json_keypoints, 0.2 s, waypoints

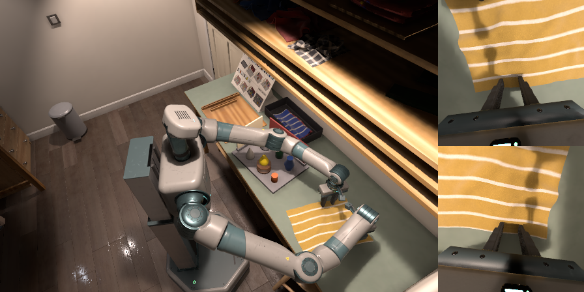R 745 -245 13, -1 0 -100, 99 12 0, 41. L 710 -42 16, -1 0 -100, -99 -12 1, 41. Base. Camera 240 -702 1318, -3 66 -75, 99 -8 -11
{"right": {"points": [745.2, -245.0, 133.4, 714.3, -248.3, 13.5, 774.8, -240.9, 13.2]}, "left": {"points": [710.8, -41.5, 135.8, 679.7, -45.6, 16.0, 740.3, -38.1, 15.6]}, "base": [0.0, 0.0, 0.000]}

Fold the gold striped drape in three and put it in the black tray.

{"right": {"points": [744.9, -244.5, 124.3, 713.8, -247.9, 4.5, 774.5, -240.5, 4.2]}, "left": {"points": [710.6, -41.6, 130.1, 679.6, -45.7, 10.3, 740.2, -38.2, 9.9]}, "base": [0.0, -0.1, 0.000]}
